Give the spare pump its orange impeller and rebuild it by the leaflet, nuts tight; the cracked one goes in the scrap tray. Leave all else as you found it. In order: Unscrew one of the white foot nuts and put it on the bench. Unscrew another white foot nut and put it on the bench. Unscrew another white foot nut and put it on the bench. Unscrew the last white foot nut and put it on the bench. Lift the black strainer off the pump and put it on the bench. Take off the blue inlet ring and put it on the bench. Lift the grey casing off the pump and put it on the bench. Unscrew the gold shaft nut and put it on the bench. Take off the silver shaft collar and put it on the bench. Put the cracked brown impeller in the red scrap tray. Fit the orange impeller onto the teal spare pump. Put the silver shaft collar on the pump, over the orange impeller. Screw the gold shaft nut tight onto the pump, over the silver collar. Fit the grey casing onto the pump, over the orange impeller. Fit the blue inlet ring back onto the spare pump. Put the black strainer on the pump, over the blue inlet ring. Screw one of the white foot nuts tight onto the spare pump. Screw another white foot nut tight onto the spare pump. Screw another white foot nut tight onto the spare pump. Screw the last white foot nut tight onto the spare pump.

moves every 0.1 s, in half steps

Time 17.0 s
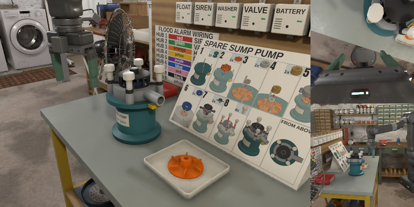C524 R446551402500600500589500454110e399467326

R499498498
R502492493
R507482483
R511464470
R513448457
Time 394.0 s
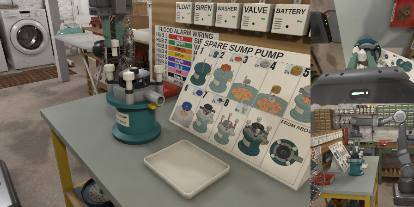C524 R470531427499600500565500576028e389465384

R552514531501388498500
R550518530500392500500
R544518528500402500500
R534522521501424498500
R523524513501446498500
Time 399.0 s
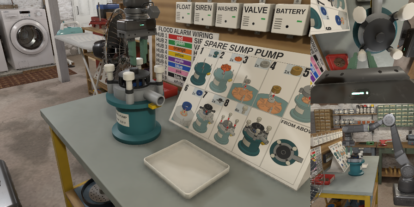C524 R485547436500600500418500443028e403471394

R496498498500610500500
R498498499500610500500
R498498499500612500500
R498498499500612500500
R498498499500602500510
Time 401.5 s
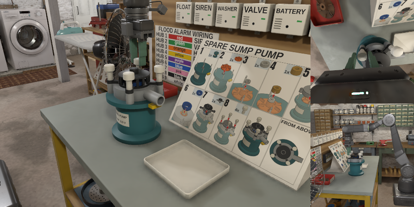C524 R485547436500600500567500426036e404471394

R498498499500390500500
R498498499500390500500
R498498499500390500500
R498498499501390498500
R498500499501390498500
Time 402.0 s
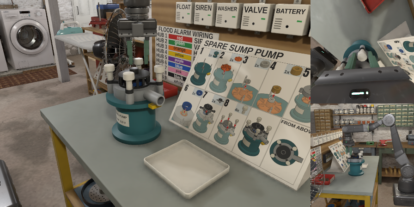C524 R485547436500600500598500520036e404471395

R496498498500390500500
R498498499500390500500
R499498497500390500500
R499500497500390500500
R498500499501390498500
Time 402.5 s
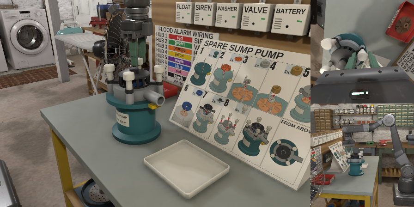C524 R485547436500600500533500594036e404471395

R498498499501388498500
R496496498500396500500
R498498499500436500500
R498500499500478500500
hold
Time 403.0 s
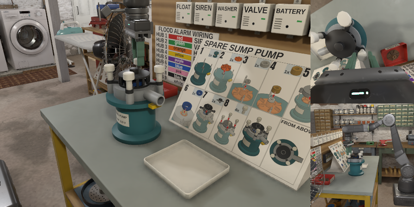C524 R485547436500600500464500593036e404471395

R498498499500500500500
R498498499
R498498499500500500485
hold
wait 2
R496498498500508500500
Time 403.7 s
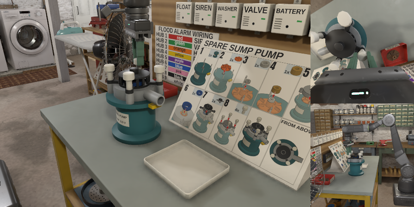C524 R485547436500600500464500593028e404471395

R496498498500546500500
R496498498500588500490
R496498498500606500500
R498498499500610500500
R498498499500610500500
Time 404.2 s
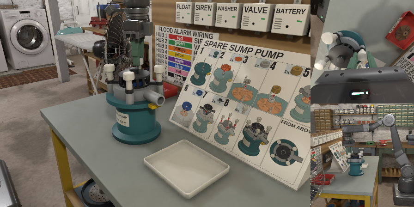C524 R485547436500600500527500596028e404471395

R498498499500610500500
R498498499500612500500
R498498499500612500500
R498498499500610500500
R498498499500610500500
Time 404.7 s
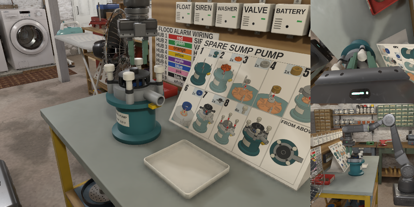C524 R485547436500600500599500515028e404471395

R496498498500610500500
R496498498500610500500
R498498499500610500500
R498498499500610500500
R498498499500610500500
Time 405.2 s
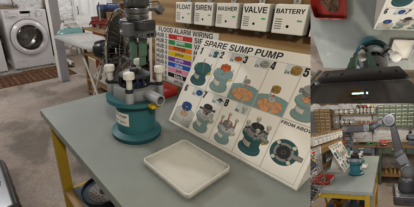C524 R485547436500600500564500423028e403471394

R498498499500612500500
R498498499500612500500
R498498499500610500500
R496498498500610500500
R496498498500610500500
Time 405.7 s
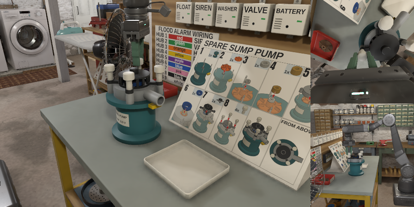C524 R485547436500600500466500406028e403471394

R496498498500610500500
R498498499500610500500
R498498499500612500500
R498498499500612500500
R498498499500610500500
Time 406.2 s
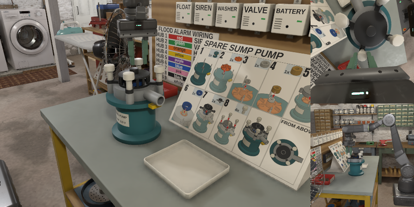C524 R485547436500600500402500481028e403471395

R496498498500610500500
R496498498502610501500
R496498498502602501510
R496498498500564500508
R496498498500524500500
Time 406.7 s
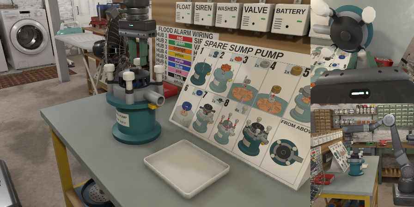C524 R485547436500600500423500564038e403471395

R498498499
R500498500502492501500
R498498499500454500500
R498498499500412500500
R498498499500394500500
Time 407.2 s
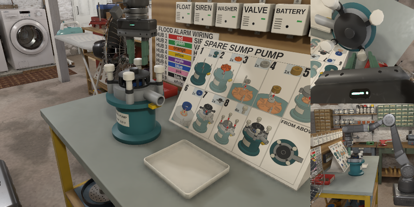C524 R485547436500600500407500537036e403471395

R499500497500390500500
R496498498500390500500
R498498499500390500500
R498498499500390500500
R498500499500390500500
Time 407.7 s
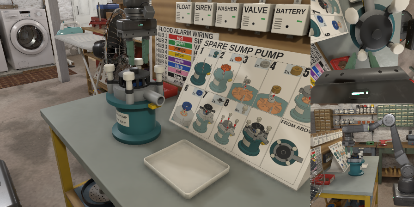C524 R485547436500600500420500440036e404471395

R498498499500390500500
R498498499500388500500
R499498497500388500500
R497498496500390500500
R496498498500390500500
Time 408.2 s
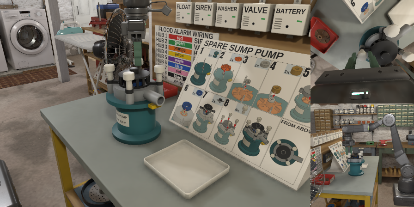C524 R485547436500600500511500401036e403471394

R498500499500390500500
R498500499500390500500
R498498499500390500500
R498498499500390500500
R498498499500390500500
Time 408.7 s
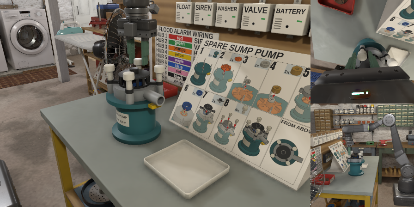C524 R485547436500600500591500459036e404471394

R498498499500390500500
R498498499500390500500
R498498499500390500500
R498498499501390498500
R496498498501388498500
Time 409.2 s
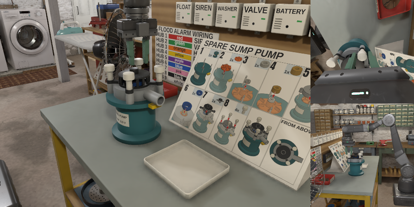C524 R485547436500600500582500557036e404471395

R496498498500388500500
R498500499500390500500
R498500499500390500500
R499498497500390500500
R498498499500398500500
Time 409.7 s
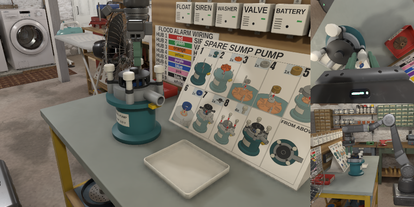C524 R485547436500600500492500600036e404471395

R498498499500436500500
R498498499501476498500
hold
hold
R498500499500502500485
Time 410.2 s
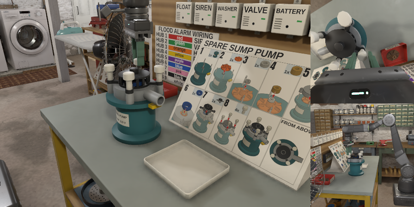C524 R485547436500600500464500593036e403471394

hold
hold
hold
hold
hold
R496498498500506500500
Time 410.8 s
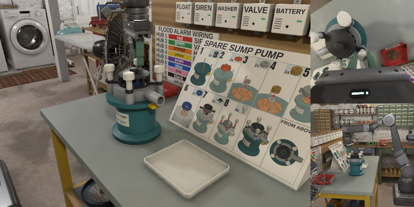C524 R485547436500600500465500594028e403471395

R496498498500546500490
R496498498500588500500
R496498498500606500500
R496498498500610500500
R496498498500610500500
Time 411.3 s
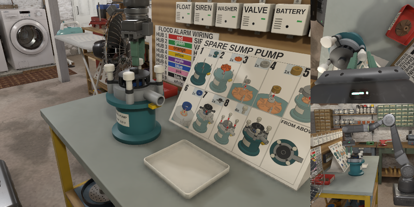C524 R485547436500600500546500589028e403471395

R498498499500610500500
R498498499500612500500
R498498499500612500500
R498498499500610500500
R498498499500610500500
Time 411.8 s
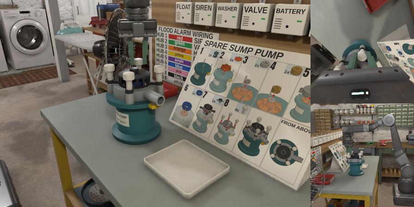C524 R485547436500600500600500505028e404471395

R498498499500610500500
R498498499500610500500
R498498499500610500500
R498498499500612500500
R498496499500612500500
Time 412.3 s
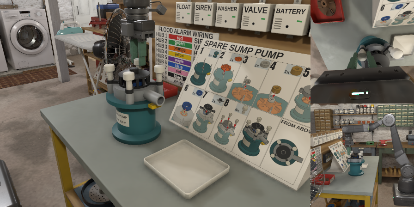C524 R485547436500600500555500417028e404471395

R498496499500610500500
R498496499500610500500
R498496499500610500500
R498496499500610500500
R498496499500610500500
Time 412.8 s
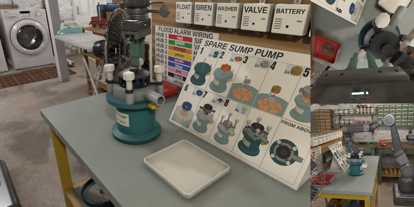C524 R485547436500600500457500410028e404471394

R496496498500610500500
R496496498500612500500
R496496498500612500500
R498496499500610500500
R498496499500610500500
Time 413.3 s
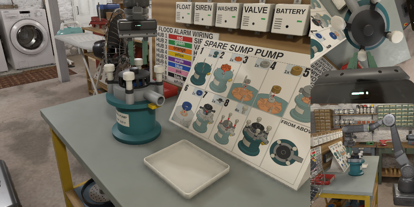C524 R485547436500600500400500491028e403471394

R496496498500610500500
R496496498500610500500
R496496498500604500510
R496496498500566500508
hold
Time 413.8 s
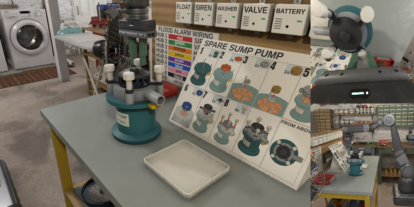C524 R485547436500600500425500566028e403471394

hold
hold
hold
R500500500500492500500
R498500499500454500500
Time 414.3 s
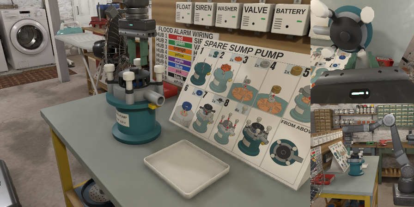C524 R485547436500600500420500561036e403471394

R499498497500412500500
R499498497500392500500
R498498499500388500500
R498500499500388500500
R498500499500388500500
